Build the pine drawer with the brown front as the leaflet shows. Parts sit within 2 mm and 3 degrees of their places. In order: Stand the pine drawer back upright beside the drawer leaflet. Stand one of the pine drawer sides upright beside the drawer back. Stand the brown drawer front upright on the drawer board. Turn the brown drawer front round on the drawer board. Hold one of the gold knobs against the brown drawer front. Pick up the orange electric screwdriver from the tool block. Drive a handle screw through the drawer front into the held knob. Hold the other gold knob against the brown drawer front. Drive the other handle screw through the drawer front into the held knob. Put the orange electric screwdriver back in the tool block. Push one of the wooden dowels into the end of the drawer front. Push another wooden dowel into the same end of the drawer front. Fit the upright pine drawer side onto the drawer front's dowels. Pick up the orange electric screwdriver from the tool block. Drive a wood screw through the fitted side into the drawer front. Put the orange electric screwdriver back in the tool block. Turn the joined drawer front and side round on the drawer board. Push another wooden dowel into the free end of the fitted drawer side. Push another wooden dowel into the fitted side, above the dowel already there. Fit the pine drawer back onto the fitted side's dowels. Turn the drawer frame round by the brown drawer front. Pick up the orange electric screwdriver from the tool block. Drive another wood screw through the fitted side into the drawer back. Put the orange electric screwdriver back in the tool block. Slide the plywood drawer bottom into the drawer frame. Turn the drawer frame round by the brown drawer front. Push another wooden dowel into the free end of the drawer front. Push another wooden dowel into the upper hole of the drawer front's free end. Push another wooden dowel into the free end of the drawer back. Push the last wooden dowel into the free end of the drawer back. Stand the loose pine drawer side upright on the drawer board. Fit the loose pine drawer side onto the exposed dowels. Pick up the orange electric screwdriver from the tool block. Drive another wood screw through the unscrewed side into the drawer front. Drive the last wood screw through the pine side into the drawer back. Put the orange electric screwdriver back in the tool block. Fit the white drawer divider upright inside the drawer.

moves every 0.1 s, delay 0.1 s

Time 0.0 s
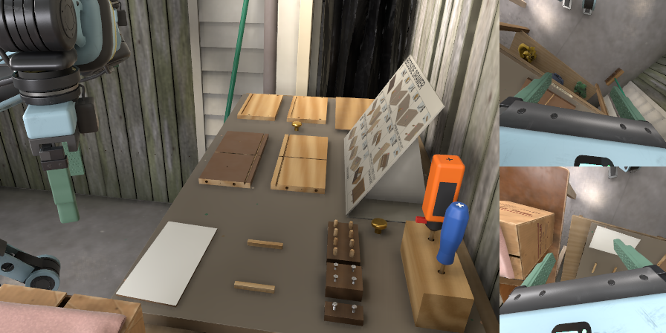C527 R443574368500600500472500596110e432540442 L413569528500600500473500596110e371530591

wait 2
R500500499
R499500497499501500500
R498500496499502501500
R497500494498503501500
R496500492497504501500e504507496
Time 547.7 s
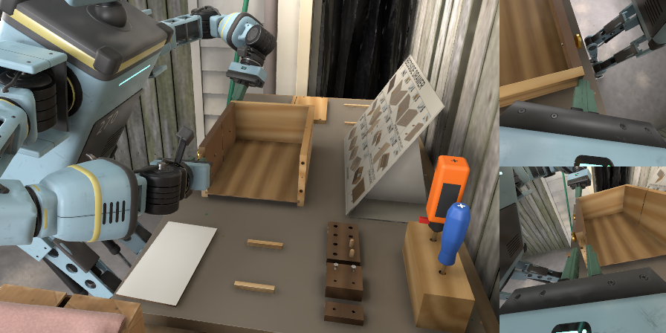C527 R473606455519525595598500480014e406571356 L489608547462580453423501563000e463561634

R506501503
R502500505
R500499507 L500500499
R500500508 L500500497
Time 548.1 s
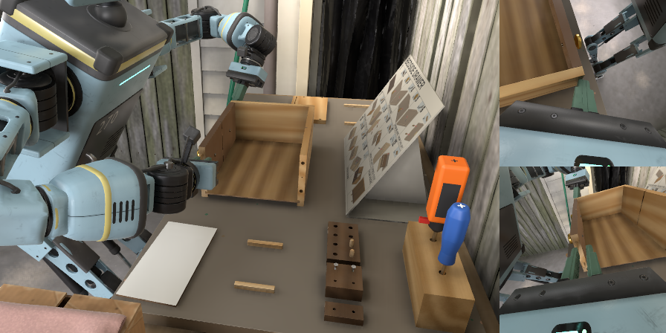C527 R475606456519525595598501480014e409572356 L489608547462580453423501563000e463561634

R501500510 L499500496499500500500
R501499512 L499500495
R501500513 L498500494498499500500
R500500515501499500500 L498500493
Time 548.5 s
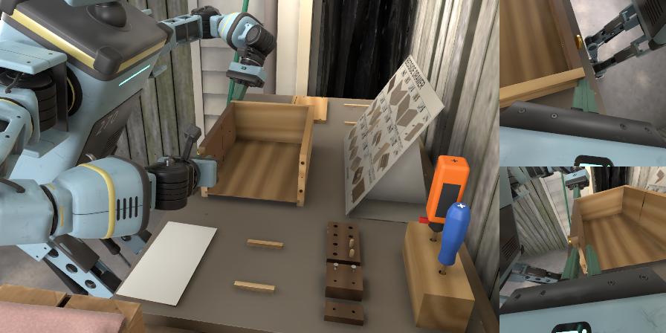C527 R475606458519525595598500480014e410572356 L489608546462580453423501563000e464561634

R500500517 L497500491497500501500
R500500518501500500500 L497499490497500501500
R500501520 L496499488
R500501520 L496499487
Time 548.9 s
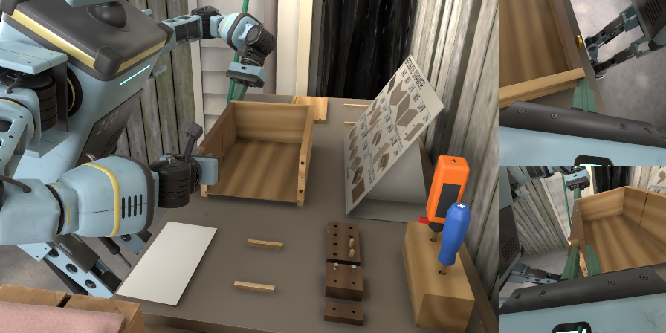C527 R476606460519524595598500481014e412572357 L489608546462580453422501563000e464561634

L496499487496499501500
hold
hold
R500502516501500500500
hold
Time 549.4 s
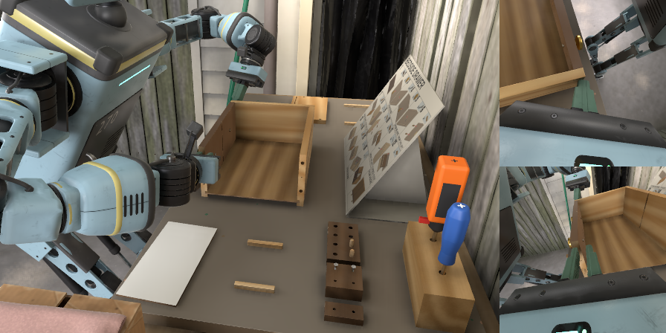C527 R476606461519524595598501481014e413572357 L489608546463580453422501562000e464561634

hold
R500502508500500500506 L498500494498500500500
R502503498498500500500 L501501500499501500500
R513506485491501501500 L509504504500501500500
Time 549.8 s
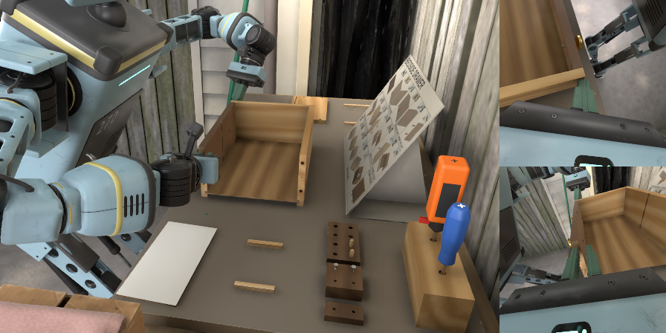C527 R476606461518524595598501481015e413573357 L489608546463580453422501563000e464561634

R526508473483501503500e510479501 L519507505500501500500e509497496
R538509470476500504500e524473505 L529510500
R546510471472500505500e536469510 L536511495499500500500
R549511471470501505500 L538512493
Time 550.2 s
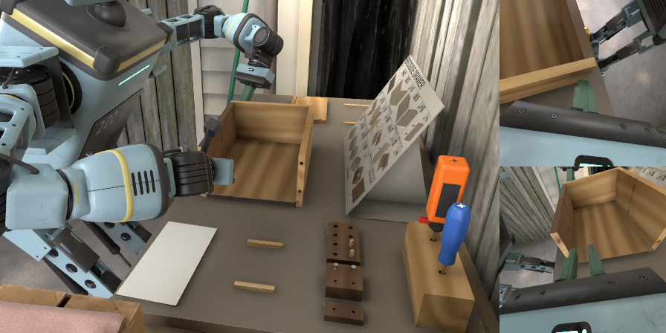C527 R485609452516545588598500481020e418565358 L496610547462580454423501564000e468560631

R549510470470501505500 L538512493
R549509470470501505500e546466527 L538512493
R549508469470501505500 L539512492
R549507469470500505500 L539512492
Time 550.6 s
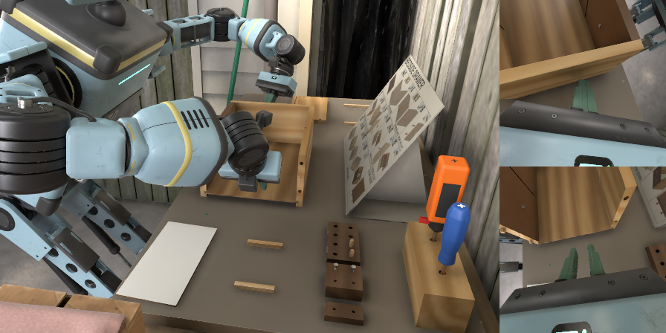C527 R506613439512579560598500481020e437552366 L512616544462580453423501564000e479561623

R548507469470500506500 L538512493
R548507469470500506500e547484550 L537512493e523503473
R547506470470500505500e545490555 L537512492e521503471
R544504472472500504500 L534511493
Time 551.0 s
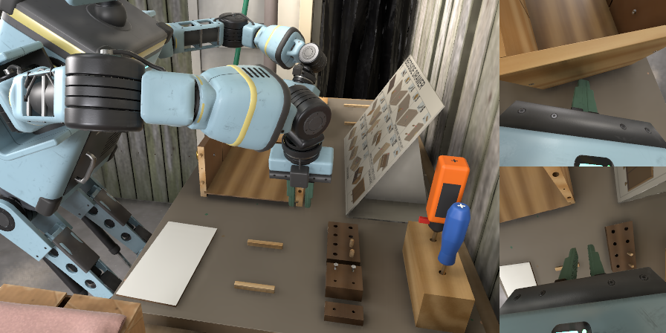C527 R527616425503598521598501481020e457543384 L529621541461579453423501564000e489564611

R540504475475500504500 L531510493
R533510479479500504500e530526546 L522507493
R524520485484499503500e524531537 L511504492
R513522491491499502500 L503501494
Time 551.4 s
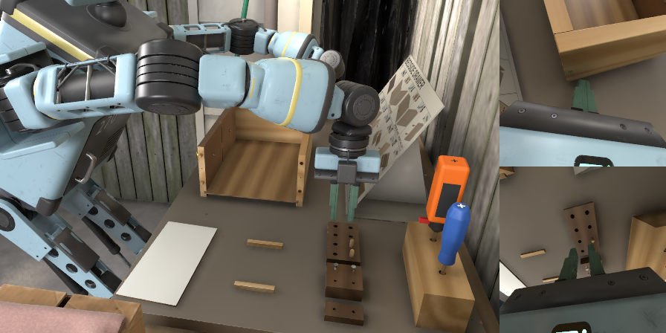C527 R544617414497599484598500480020e472547406 L541625538461580453423501564000e496567599

R506513497496499501500 L500499496
hold
R500502501500500500500
hold
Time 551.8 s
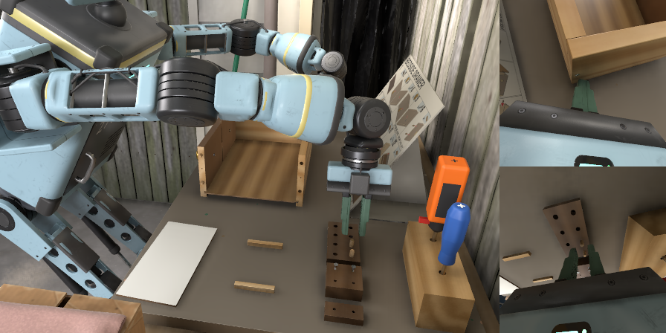C527 R548623411495597475598500481020e476554413 L542625536462580453423501564000e497567597

R499505500
R499512500e499509496
R499515499e500512496
R500512499
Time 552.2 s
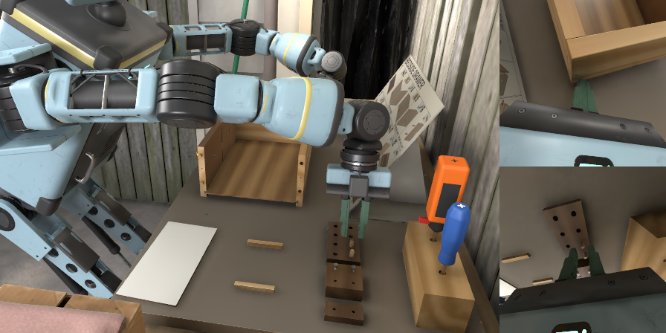C527 R548625411495597476598500481020e476556413 L542625536462580453423501564000e497567597

R501506500 L500500500
R500504501
hold
hold
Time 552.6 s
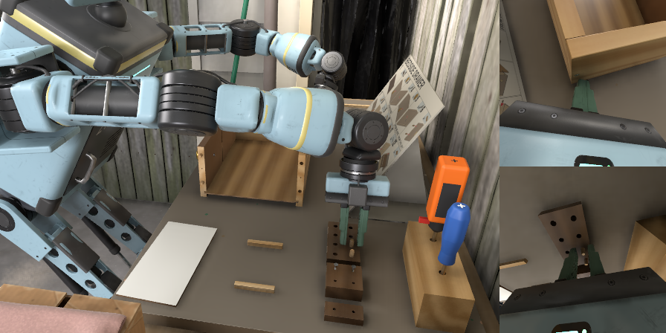C527 R548629411495597476598500481020e476558413 L542625536462580453423501564000e497567598

hold
R500500500500500500480
hold
hold
hold
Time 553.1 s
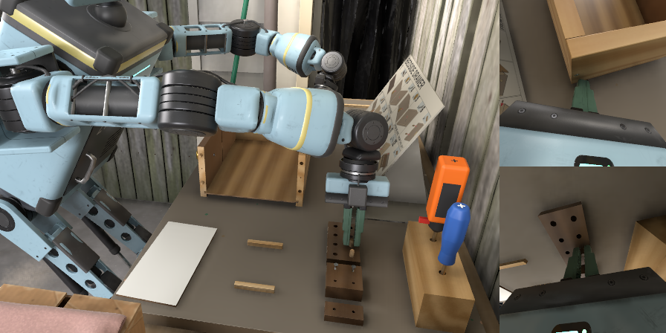C527 R548629411495597476598500481007e476558412 L542625536462580453423501564000e497567598

R500492500
R500478500
R498468503507500499500
R493468510518500497500
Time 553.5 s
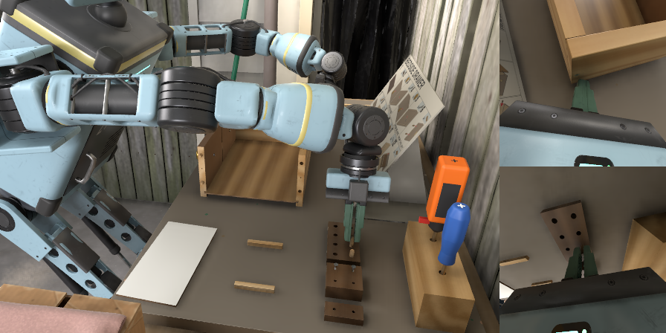C527 R548625411495597476598500481006e476556412 L542625536462580453423501564000e497567598

R490471515526500495500
R488473517529500495500
R487479520530500495500
R485486522530500495500
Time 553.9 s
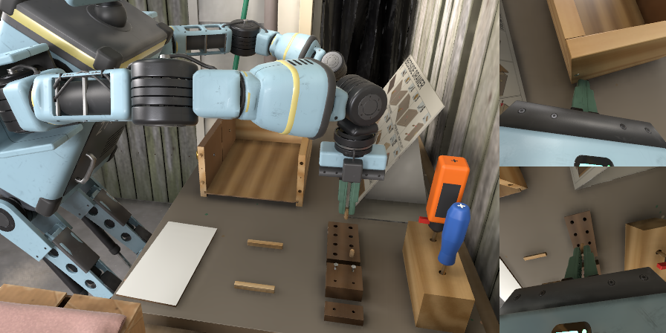C527 R544612417502600508598500481006e468550397 L542625536462580453423501564000e497567598

R482492523530500495500
R481495524531500495500
R480498524531500495500e473524468
R481499523530500495500
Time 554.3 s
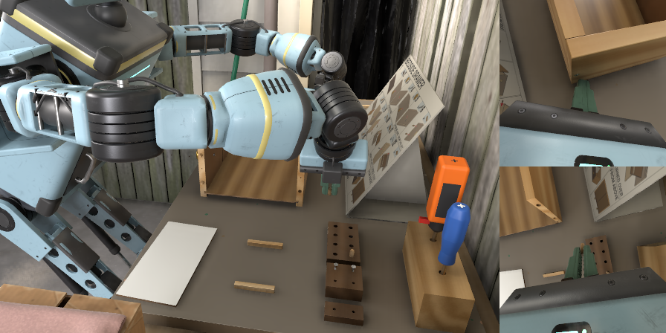C527 R537607426510587549598500481006e458555381 L542625536462580453423501564000e497567598

R482505522530500495500
R484517519530500495500
R487529516530500495500
R489539513529500495500
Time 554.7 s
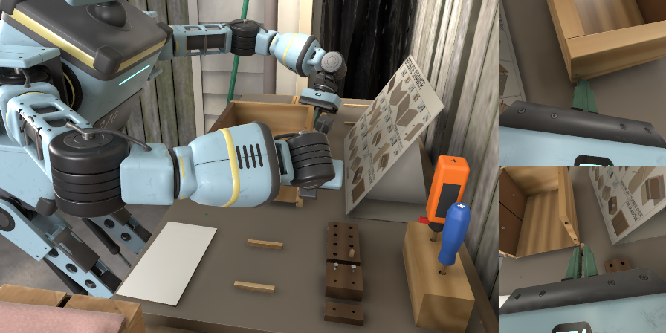C527 R530610435516557581598500480006e447570372 L542625536462580453423501564000e497567598

R493536514523500496500
R498524519514500498500e502529510
R501511518506500499500e505512508
R500504510502500499500
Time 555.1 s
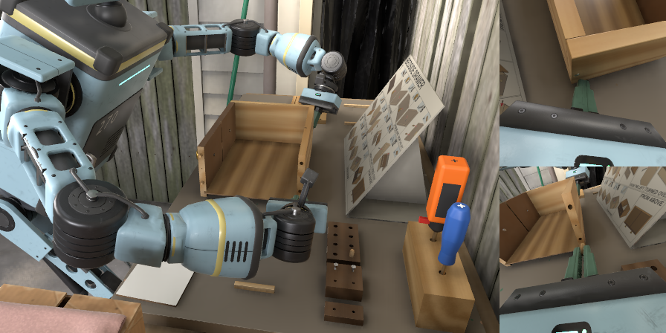C527 R527623442519527595598501480006e445589374 L542625536462580453423501564000e497567598

R500501502
hold
hold
hold
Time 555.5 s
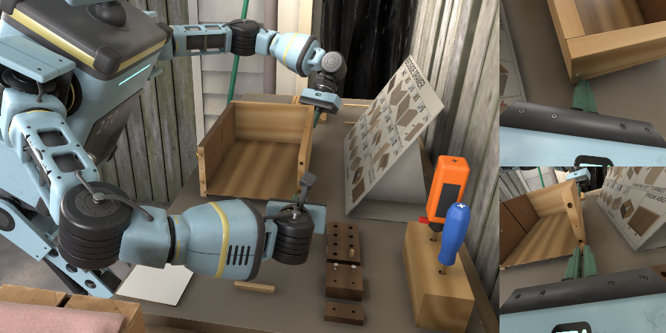C527 R527624444519525595598500480006e445590375 L542625536462580453423501564000e497567597

R499500504
R499499508
R499500508500501500500
R500500506
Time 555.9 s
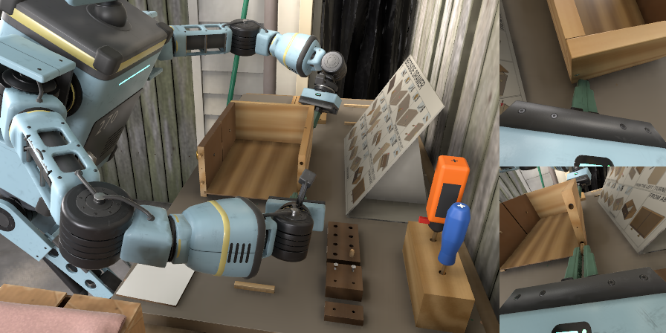C527 R527624447519525595598500480006e445590375 L542625536462580453423501564000e497567597

R501500503
R501500504
R501501504
R501501505
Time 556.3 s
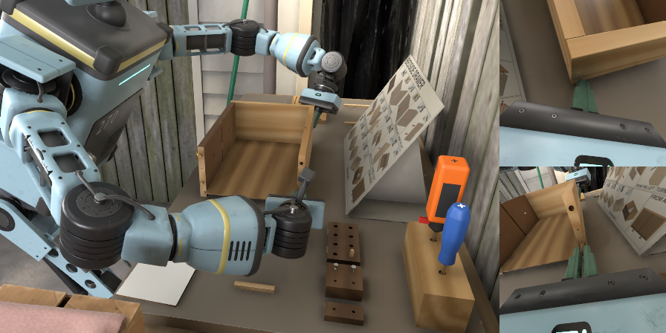C527 R527624448520525595598500480006e445590375 L542625536462580453423501564000e497567597

hold
hold
hold
R500500503
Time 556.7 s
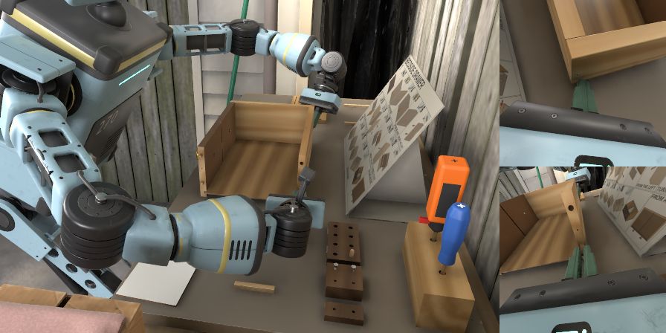C527 R527624448520525595598500479006e446590375 L542625536462580453423501564000e497567598

R500500503500499500510
R500500503500499500508
R500500502
hold
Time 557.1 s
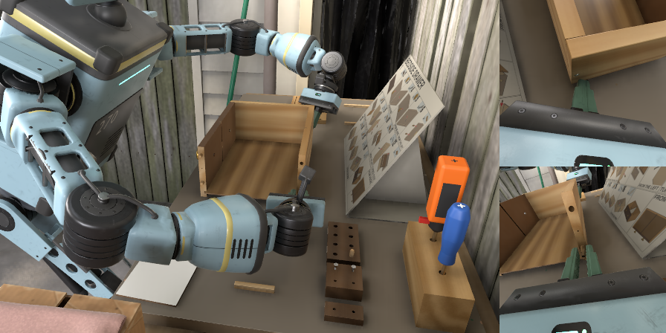C527 R527624449519525595598500480014e446590376 L542625536462580453423501564000e497567598

R500500498
R499500494
R498500490
R497500487500501500500
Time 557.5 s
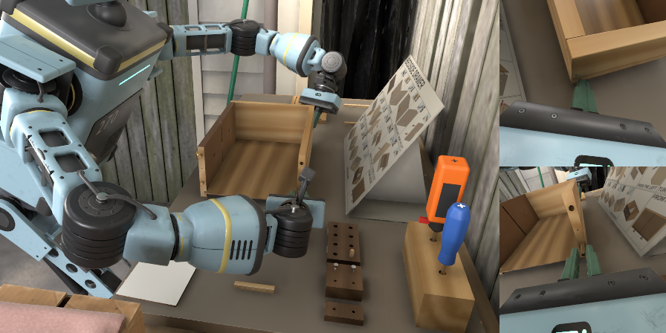C527 R527624448519525595598500480014e446590375 L542625536462580453423501564000e497567598

R498500488
R499500493
R499500498
R494500501
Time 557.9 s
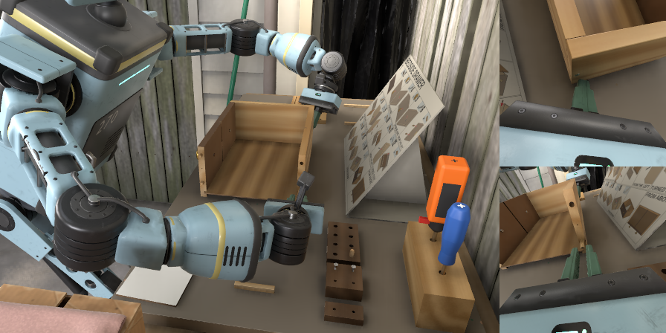C527 R526624444520525595598500480014e444590374 L542625536462580453423501564000e497567598

R491500503
R493500505
R498500505
R501500506 L500500499
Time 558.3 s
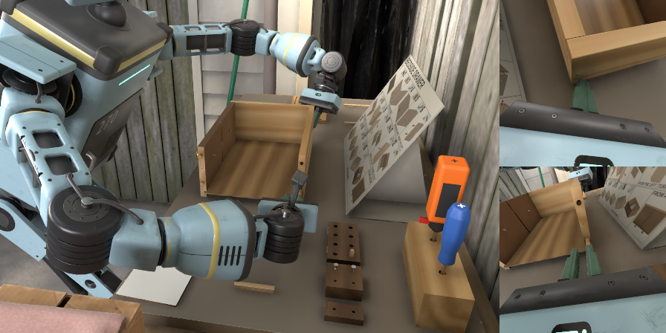C527 R523624445520525595598500479014e442590372 L542625536462580453423501564000e497567598

R501500507501499500500 L500500498
R500499508 L499500497499500500500
R500499510 L499499496
R500500512 L499499495
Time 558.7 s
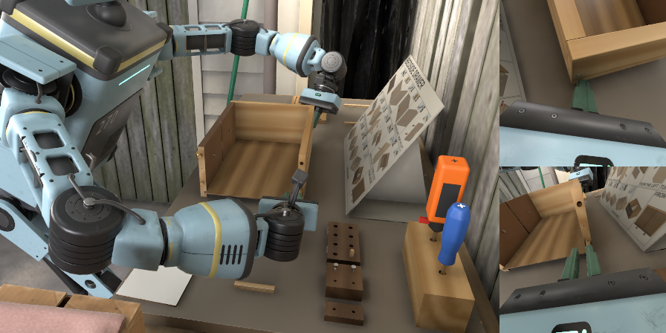C527 R524624447520524595598500479014e442590373 L542625536462580453423501564000e497567597

R500500514501498500500 L499499493
R500500516 L498499492498500500500
R500500517501497500500 L498499490
R500500519e509499506 L497499489497501501500
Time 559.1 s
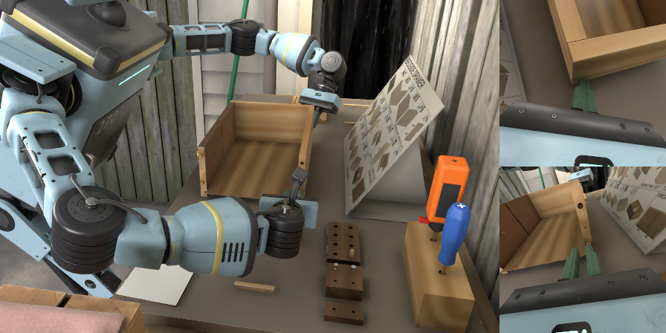C527 R524624448520524595598500480014e443591373 L542625536462580453423501563000e497567598

R500500520 L497499487
R500500521501497500500 L497499485
R499500523 L496499483496501500500
R499500525502496500500 L496498481
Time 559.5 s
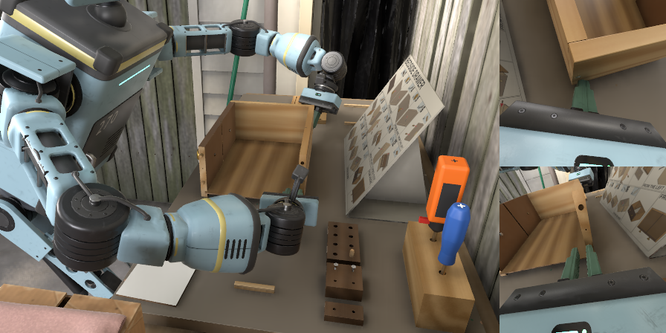C527 R525624450520524595598500480014e444590374 L542625536462580454423500564000e497567597

R499499526 L495498479495500501500
hold
R498500524
hold
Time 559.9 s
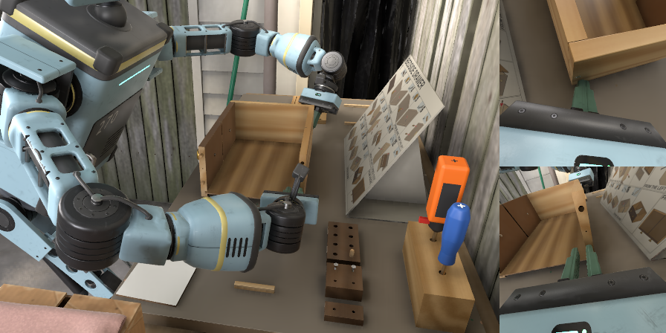C527 R525623451520524595598500480014e444590374 L542625536462580453423500564000e497567597

L495498479495501500500
hold
R498501521502496500506 L496498480
R499502510501498501500 L498499489497500500500
R500501497498499501500 L500499499499500500500e499497501
